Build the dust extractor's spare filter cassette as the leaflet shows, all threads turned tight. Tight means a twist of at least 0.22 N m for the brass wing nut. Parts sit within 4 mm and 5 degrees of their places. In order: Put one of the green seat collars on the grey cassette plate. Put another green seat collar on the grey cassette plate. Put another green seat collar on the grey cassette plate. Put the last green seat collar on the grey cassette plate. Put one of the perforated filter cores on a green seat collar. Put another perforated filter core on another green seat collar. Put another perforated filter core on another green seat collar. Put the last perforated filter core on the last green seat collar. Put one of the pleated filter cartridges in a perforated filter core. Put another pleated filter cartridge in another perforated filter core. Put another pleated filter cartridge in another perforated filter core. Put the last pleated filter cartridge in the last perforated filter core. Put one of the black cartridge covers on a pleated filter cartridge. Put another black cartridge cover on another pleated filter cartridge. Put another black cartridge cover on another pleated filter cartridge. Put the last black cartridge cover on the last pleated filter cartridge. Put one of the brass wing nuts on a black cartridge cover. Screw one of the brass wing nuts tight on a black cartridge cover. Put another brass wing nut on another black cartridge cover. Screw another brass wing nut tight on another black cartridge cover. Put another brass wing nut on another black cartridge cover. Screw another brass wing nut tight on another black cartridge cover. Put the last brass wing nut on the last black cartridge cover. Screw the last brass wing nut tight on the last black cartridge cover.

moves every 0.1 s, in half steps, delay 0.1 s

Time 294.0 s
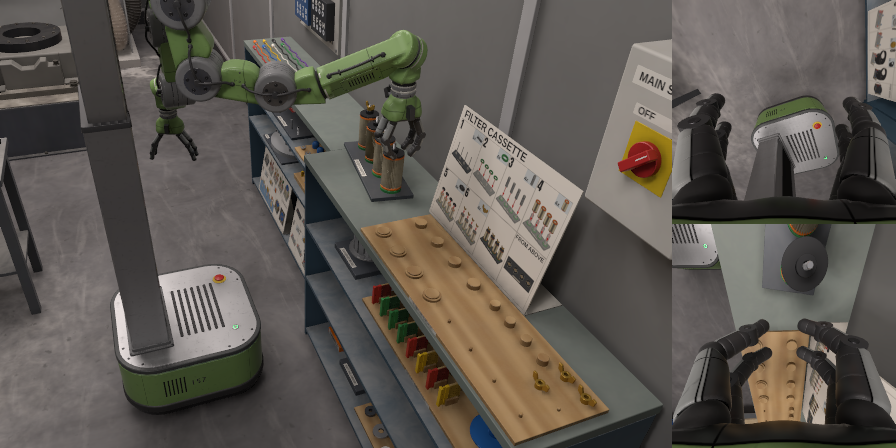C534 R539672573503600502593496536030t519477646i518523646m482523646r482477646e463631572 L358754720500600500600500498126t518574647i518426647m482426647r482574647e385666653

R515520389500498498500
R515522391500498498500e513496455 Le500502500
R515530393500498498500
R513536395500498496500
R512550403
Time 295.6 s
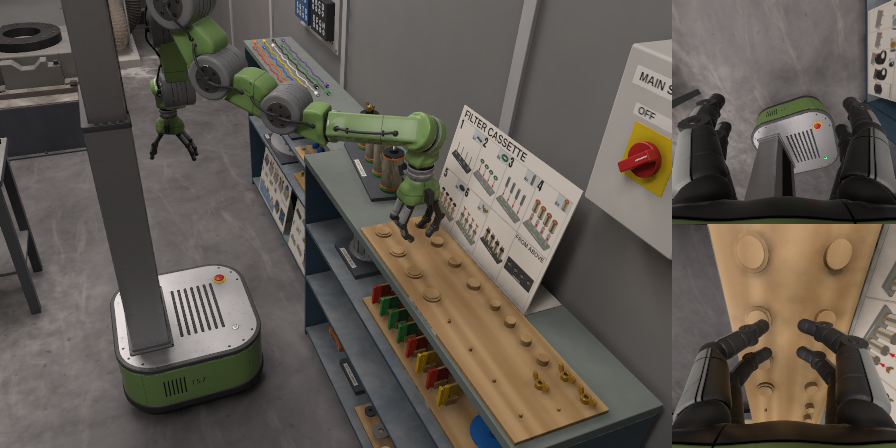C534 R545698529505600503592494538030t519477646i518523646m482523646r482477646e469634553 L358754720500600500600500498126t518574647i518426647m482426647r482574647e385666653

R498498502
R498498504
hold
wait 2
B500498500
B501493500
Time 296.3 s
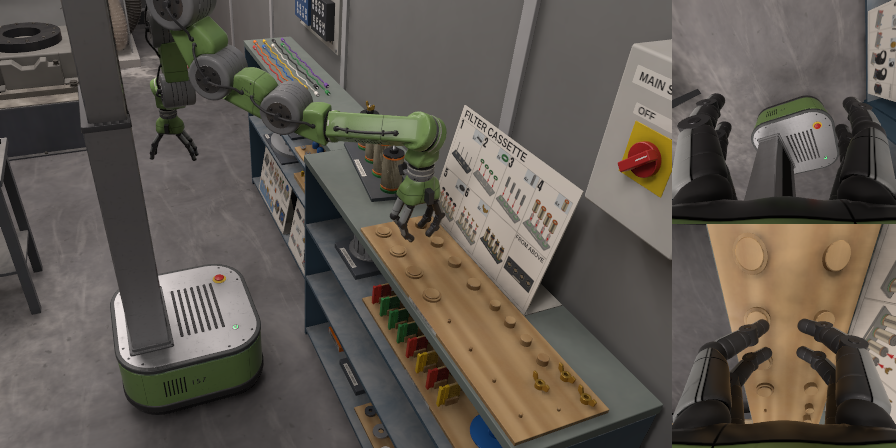C534 R545698529505600503592494538030t519477646i518523646m482523646r482477646e469634553 L358754720500600500600500498126t518574647i518426647m482426647r482574647e385666653

B503486500
B504477500
B505469500
B506462500
R500502494 B508456499
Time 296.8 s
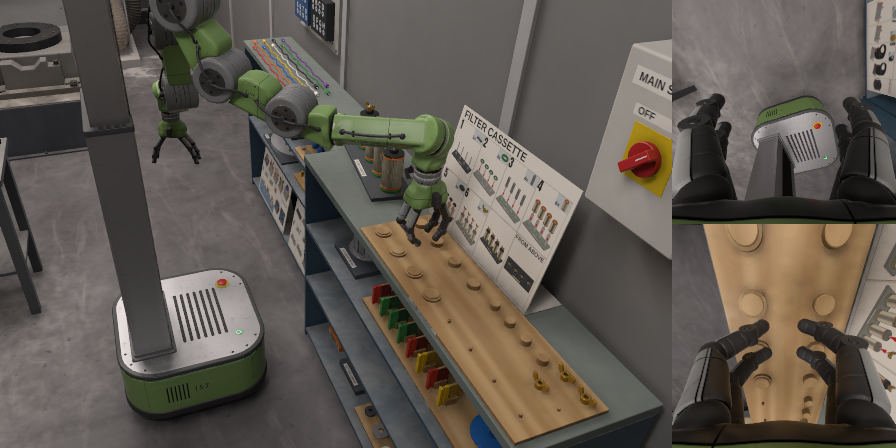C534 R551698521505600502592494538030t519477646i518523646m482523646r482477646e476634542 L363754711500600500600500498126t518574647i518426647m482426647r482574647e391666642

B509450499
B510445500
B510441500
B510438499
B511436499
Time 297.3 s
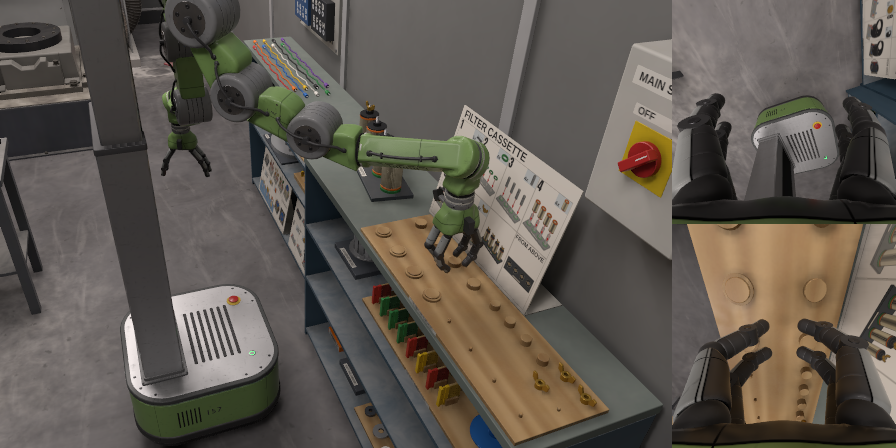C534 R565698496505600502592494538030t519477646i518523646m482523646r482477646e490634517 L377754687500600500600500498126t518574647i518426647m482426647r482574647e406666616

B511434500
B512433500
R498498500 B511434499
B511436499
B511439500
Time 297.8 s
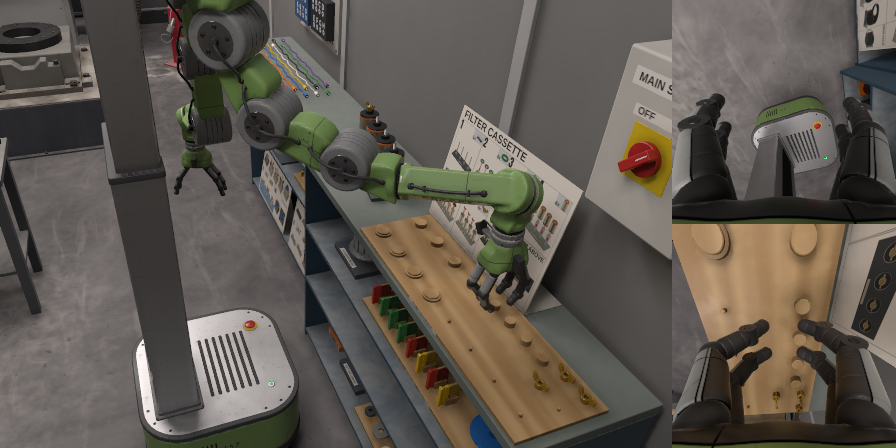C534 R582698465505600503592494538030t519477646i518523646m482523646r482477646e507634486 L395754656500600500600500498126t518574647i518426647m482426647r482574647e423666587

B511442500
B509447500
B508452499
B507457499
B506464500
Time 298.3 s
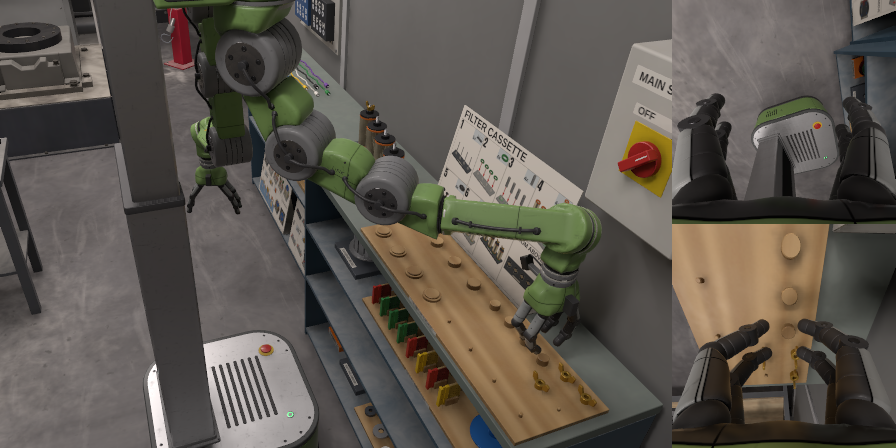C534 R596698440505600503592494538030t519477646i518523646m482523646r482477646e521634463 L409754632500600500600500498126t518574647i518426647m482426647r482574647e437666563

B505472500
B504480500
B502487500
hold
hold
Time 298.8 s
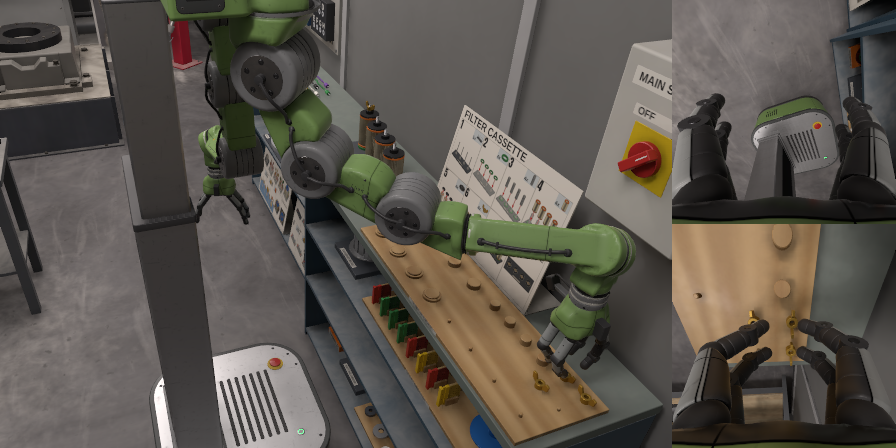C534 R602698430505600503592494538030t519477646i518523646m482523646r482477646e526634454 L415754621500600500600500498126t518574647i518426647m482426647r482574647e442666555

hold
hold
hold
hold
hold
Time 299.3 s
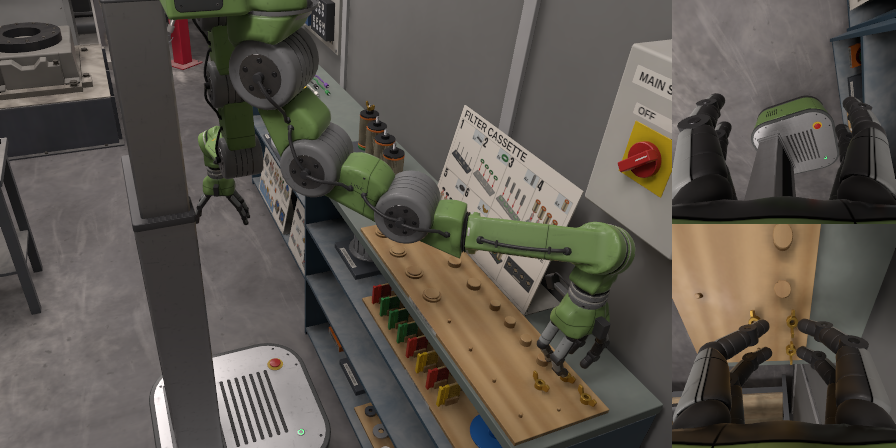C534 R602698430505600502592494538030t519477646i518523646m482523646r482477646e526634454 L415754622500600500600500498126t518574647i518426647m482426647r482574647e442666555

hold
hold
hold
hold
R509508509500502500500t500504500i500496500m500496500r500504500
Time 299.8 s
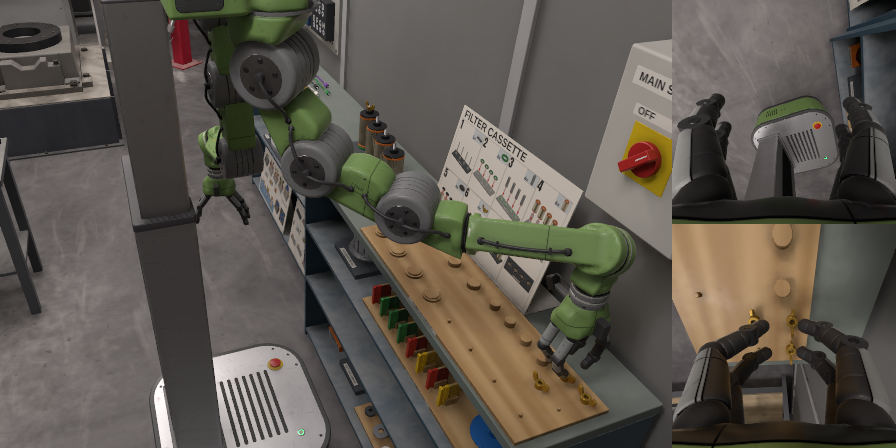C534 R602698430505600503592494538030t519477646i518523646m482523646r482477646e526634454 L415754622500600500600500498126t518574647i518426647m482426647r482574647e442666555

R517518517500504500500
R515532515500504498500t500504500m500496500r500504500
R506542508500504498500t500504500i500496500m500496500r500504500
R500538502t500504500m500496500r500504500
R498524500t500504500i500496500m500496500r500504500
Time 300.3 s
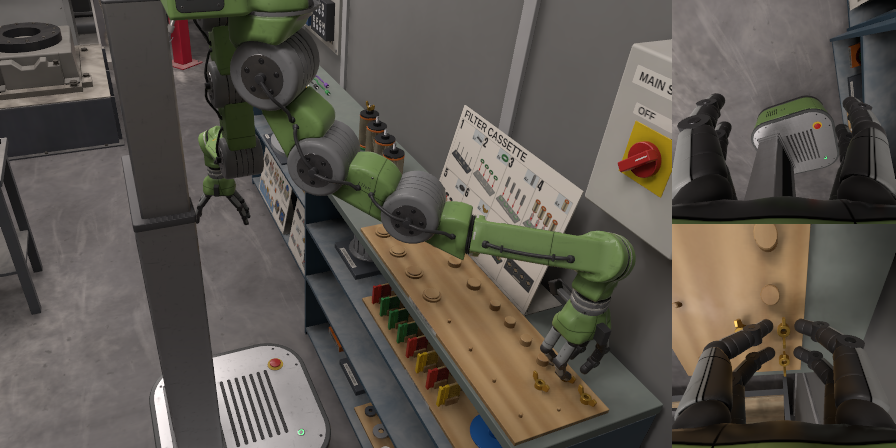C534 R605706433505600502594494535020t519482646i518518646m482518646r482482646e529634455 L415754622500600500600500498126t518574647i518426647m482426647r482574647e442666555

R498512500t500501500i500498500
Rt500508498i500488496m500488496r500512496
Rt499500500i500499500m500498500r500501500
Rt500507498i500491497m500490497r500510497
Rt500499501i500502502m500502502r500498502
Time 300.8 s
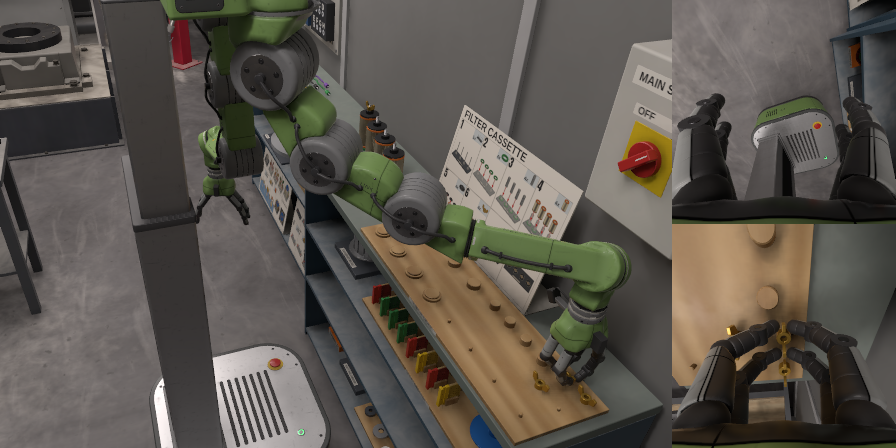C534 R605708433506600502594494535007t518488645i518511645m482510645r482489645e529635455 L415754622500600500600500498126t518574647i518426647m482426647r482574647e442666555

Rt500502502i500499502m500499502r500501502
Rt500501502i500500503m500504502r500496502
Rt500504501i500497501
Rt500506500i500495500
Rt500502499i500497499m500497499r500503499
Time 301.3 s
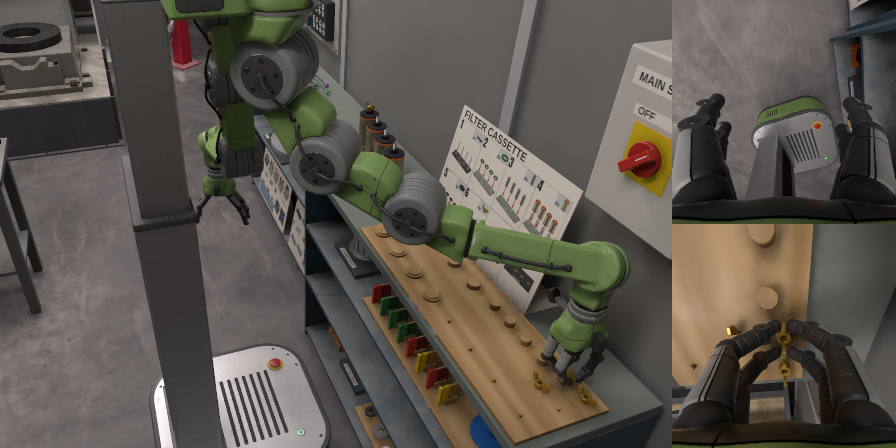C534 R605708433506600502594494535002t519491647i518510647m482512647r482488647e529635455 L415754622500600500600500498126t518574647i518426647m482426647r482574647e442666555

Rt500505497i500491496m500490497r500510497
Rt500509495i500485493m500484494r500515494
R498494500t500512494i500483491m500484493r500515493
R498478500m500486493
R496460500
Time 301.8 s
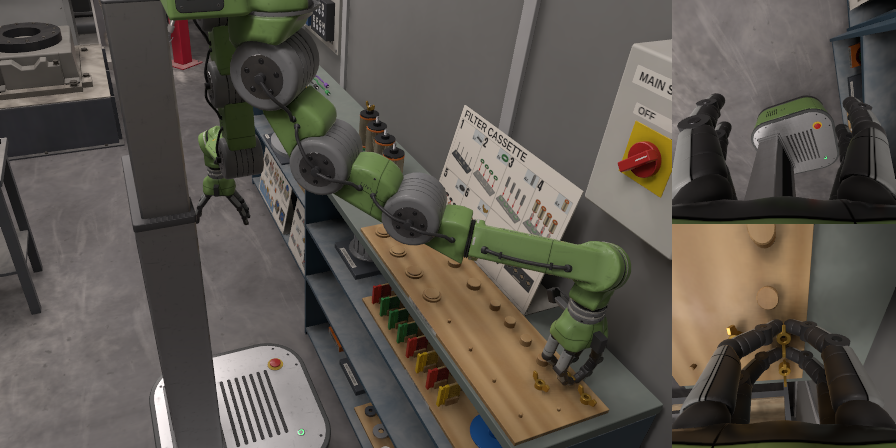C534 R605708433506600502594494535000t519493646i518508646m482507646r482492646e529635455 L415754622500600500600500498126t518574647i518426647m482426647r482574647e442666555

R486450507
R473452516500496500500m500487494
R456458531498484502500
R443464542498472502500
R443472546500466502500
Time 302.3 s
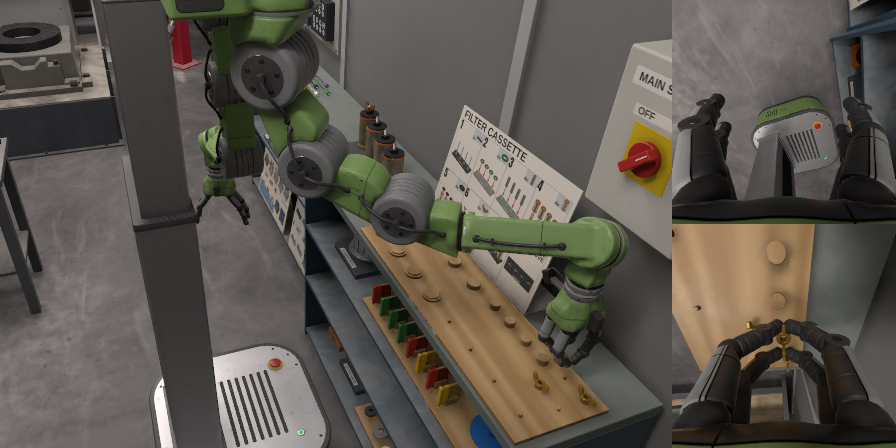C534 R600697435506600502592494539000t519493646i518507646m482507646r482492646e523637458 L415754622500600500600500498126t518574647i518426647m482426647r482574647e442666555

R451476543500462502500
R460480541500460504500
R464482540500460504500
R464482540500462502500
R465482542500462502500
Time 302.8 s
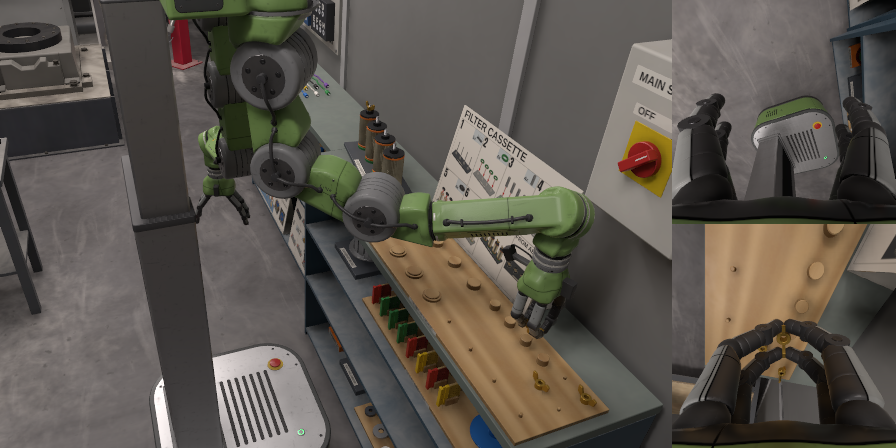C534 R588691447504600503574495567000t519493646i518507646m482507646r482492646e512640464 L415754622500600500600500498126t518574647i518426647m482426647r482574647e442666555

R467482544498460502500
R469482546498460502500
R471482546500460502500
R473482546500462502500
R475482548500462502500
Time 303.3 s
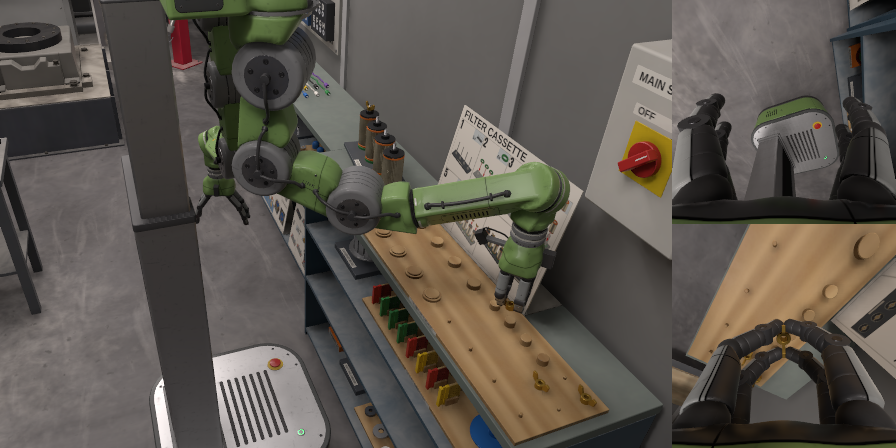C534 R580686458503600503546496588000t519493646i518507646m482507646r482492646e504640469 L415754622500600500600500498126t518574647i518426647m482426647r482574647e442666555

R475482550500462502500
R477482548500462502500
R477482550500462500500e481482515 Le500500500
R479482549498462500500i500485493
R479482549498460500500
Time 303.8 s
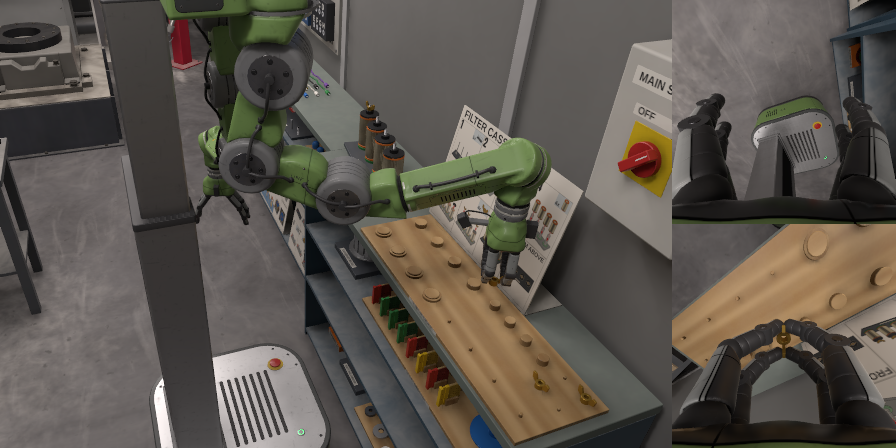C534 R574682472501600503510497599000t519493646i518507646m482507646r482492646e498636474 L415754622500600500600500498126t518574647i518426647m482426647r482574647e442666555

R481484549500460500500
R483482551500462500500
R485482551500462502500
R485484551500462502500
R485484551500462500500
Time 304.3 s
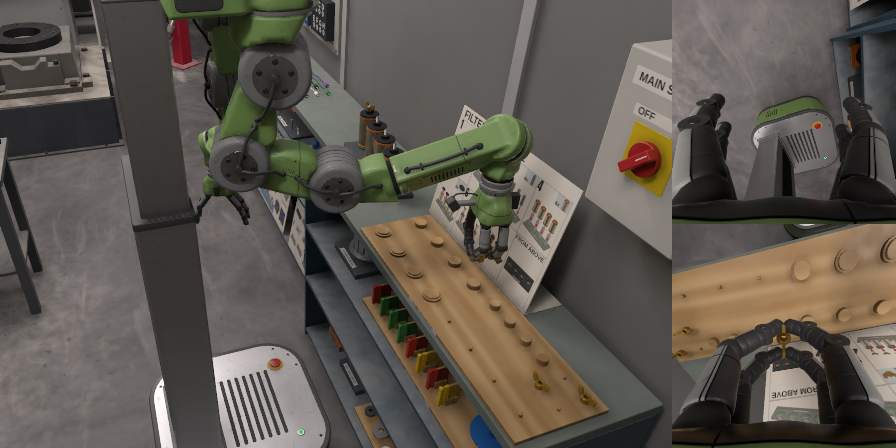C534 R570678484500600502479498598000t519493646i518507646m482507646r482492646e495633476 L415754622500600500600500498126t518574647i518426647m482426647r482574647e442666555

R487482553500462500500
R489482553500462500500
R489484553500462500500
R491484551500462500500e505494516
R493484553500462500500e507498518
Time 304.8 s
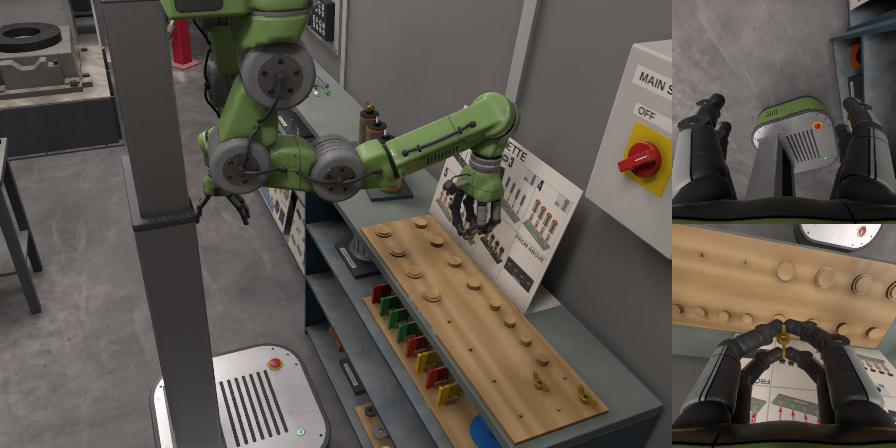C534 R567674498499600501447499585000t519493646i518507646m482507646r482492646e495630480 L415754622500600500600500498126t518574647i518426647m482426647r482574647e442666555

R494482557500462498500e509498519
R494480561500462498500e509492521
R496480564500468500500
R498480566502476500500
R497486552502488500500
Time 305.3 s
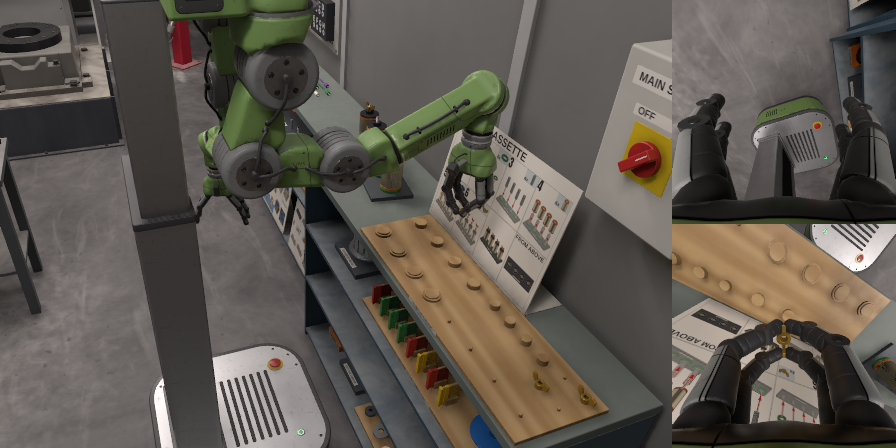C534 R566669515500600500421500561000t519493646i518507646m482507646r482492646e499627487 L415754622500600500600500498126t518574647i518426647m482426647r482574647e442666554

R498490532
R499494514
hold
hold
R500498496500498500500
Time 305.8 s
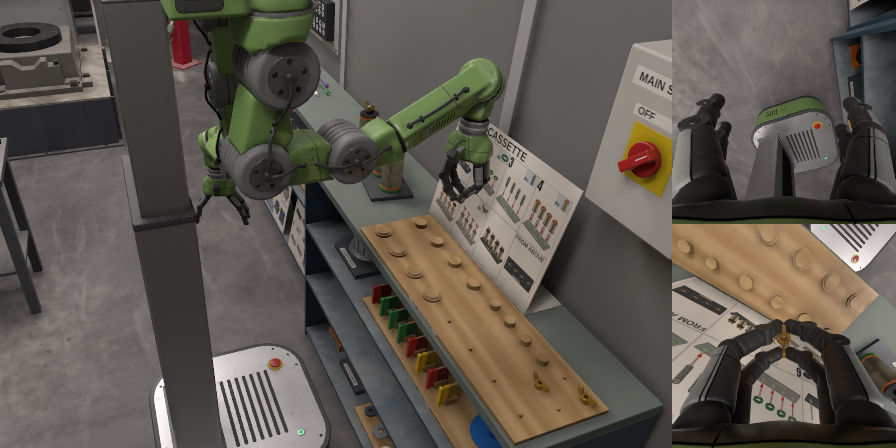C534 R566667521500600500419500558000t519493646i518507646m482507646r482492646e500627489 L415754622500600500600500498126t518574647i518426647m482426647r482574647e442666554

hold
hold
R498498500
hold
B499502500
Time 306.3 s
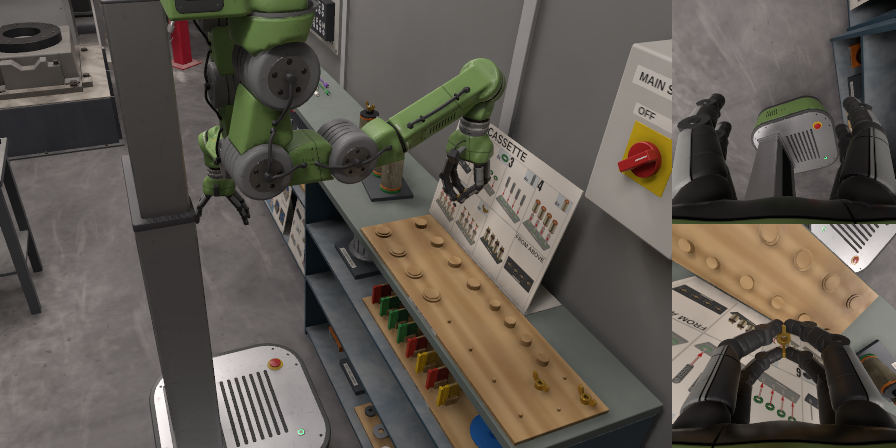C534 R566667521500600500418500558000t519493646i518507646m482507646r482492646e500626489 L415754622500600500600500498126t518574647i518426647m482426647r482574647e442666554

B498508500
B496517500
B493526500
B491535500
B489542501
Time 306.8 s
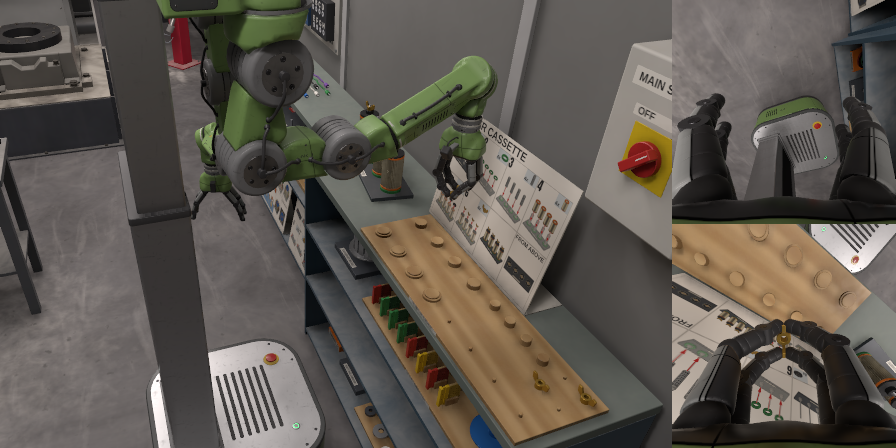C534 R562667527499600500418499558000t519493646i518507646m482507646r482492646e496626494 L410754628500600500600500498126t518574647i518426647m482426647r482574647e438666560

B487549501
B485555501
B484560500
B484562500
B483565501
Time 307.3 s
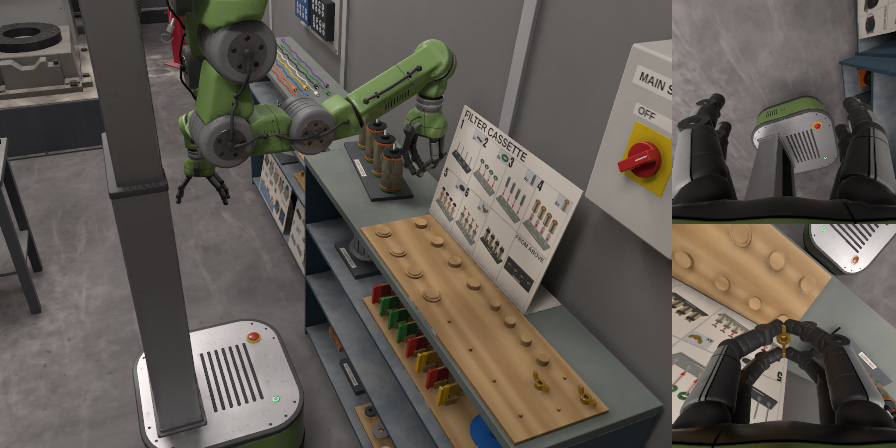C534 R543667554500600500418500558000t519493646i518507646m482507646r482492646e477626522 L392754654500600500600500498126t518574647i518426647m482426647r482574647e419666587

B483566501
B483565501
R498498498 B483564500
B484560500
B485556500
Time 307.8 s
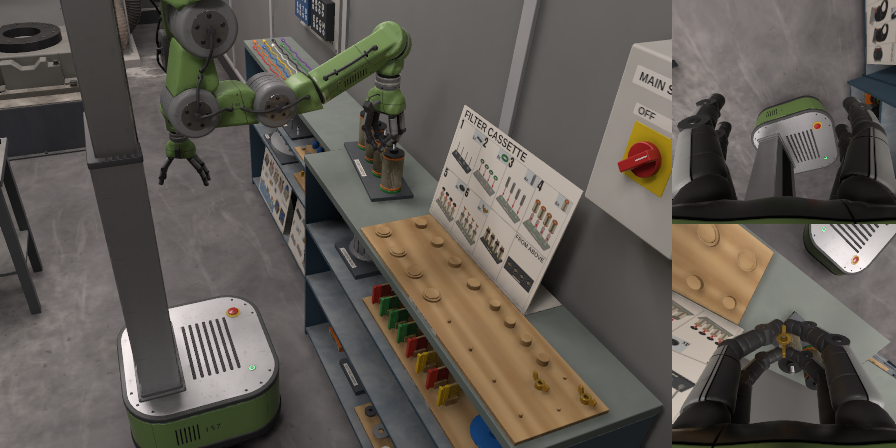C534 R523667583500600500418500557000t519493646i518507646m482507646r482492646e457626550 L372754683500600500600500498126t518574647i518426647m482426647r482574647e399666616

B487550501
B488544501
B490536501
B493528500
B495519500
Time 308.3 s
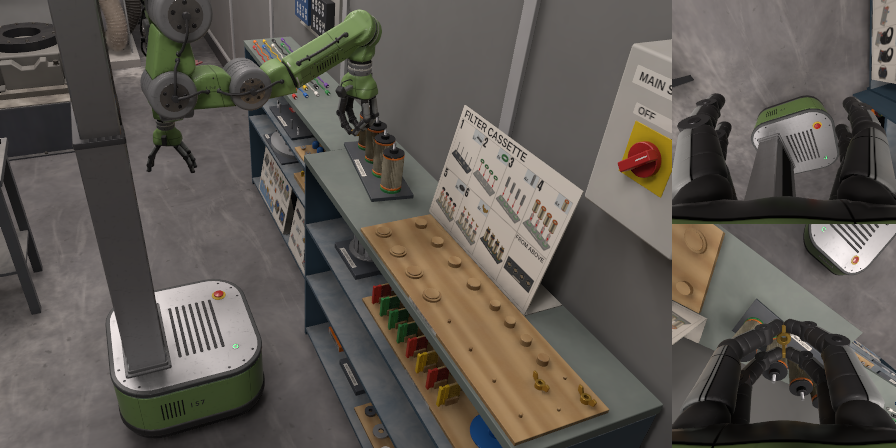C534 R510667602500600500418500557000t519493646i518507646m482507646r482492646e445626568 L358755701501600500600499498126t518574647i518426647m482426647r482574647e386666633

B498510500
hold
hold
hold
hold
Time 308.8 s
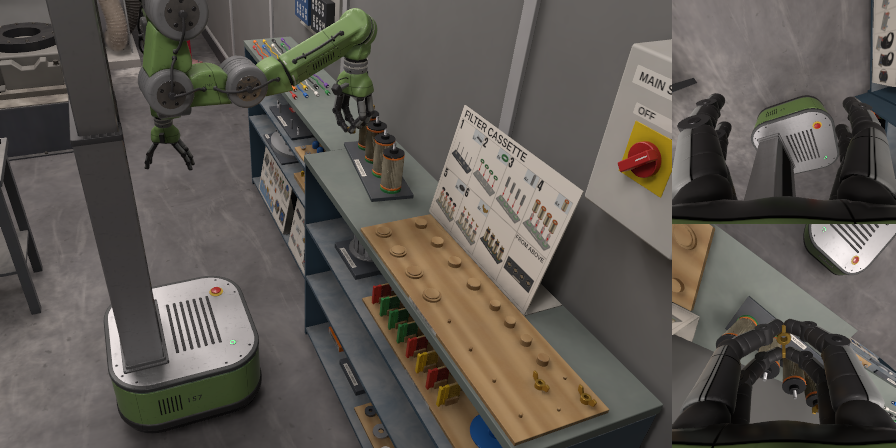C534 R510667603500600500418500557000t519493646i518507646m482507646r482492646e443626570 L358754703500600500600500498126t518574647i518426647m482426647r482574647e385666636

hold
R507496514
R522498529
R541500549
R554500565
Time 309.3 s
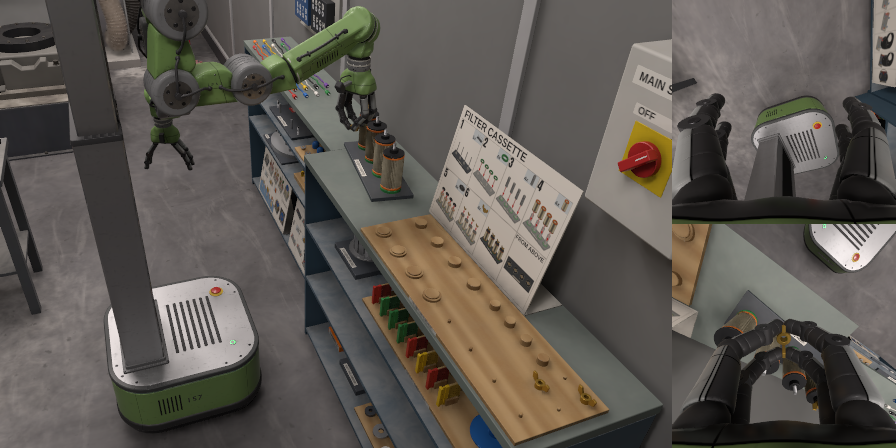C534 R512667607500600500418500557000t519493646i518507646m482507646r482492646e446626572 L357754703500600500600500499126t518574647i518426647m482426647r482574647e385666636

R561498576
R563498578t500511495i500486494r500515493
R563498580
R561496578502502496500
R552496569
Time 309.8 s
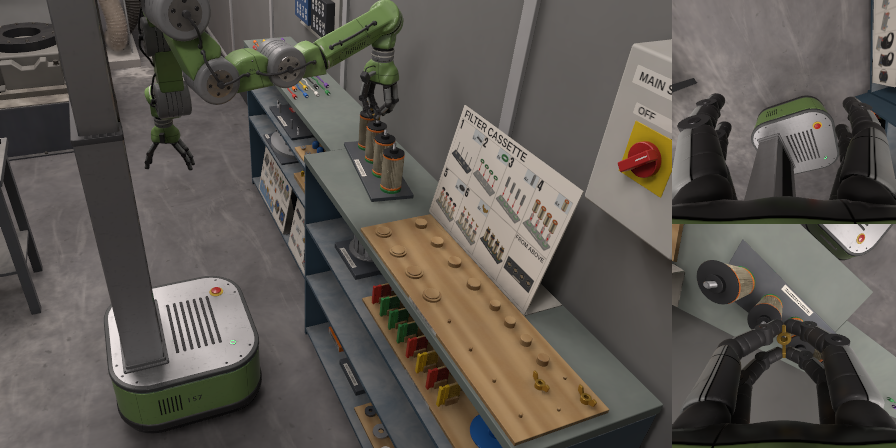C534 R530667629499600499418500558000t519493646i518508646m482507646r482492646e467619589 L357754703500600500600500498126t518574647i518426647m482426647r482574647e385666636

R544498555
R530498538
R517498523
R506498508
hold
